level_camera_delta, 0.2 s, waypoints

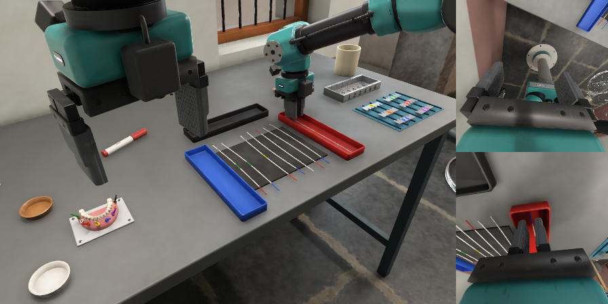R 167 414 781, 5 100 -7, 82 0 58, 14. L -82 152 244, 0 100 0, 75 0 66, 94. Camera 445, -2 57 82, 100 4 0

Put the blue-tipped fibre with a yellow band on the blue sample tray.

R499512503500500500500
